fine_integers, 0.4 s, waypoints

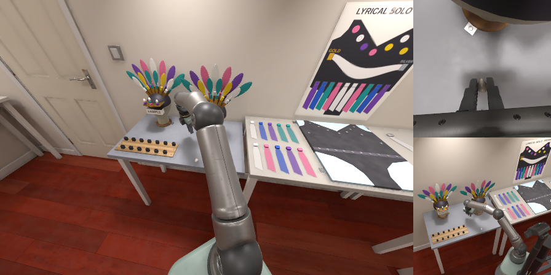R 678 -118 81, -1 -16 -99, -99 -10 3, 14. Base. Head -27 40. Camera 9 111 611, 68 -35 -64, -45 -89 0
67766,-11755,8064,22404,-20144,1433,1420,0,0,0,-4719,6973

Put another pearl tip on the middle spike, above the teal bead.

63779,-12168,16758,18376,-17853,5410,0,1,0,1,-4723,6973
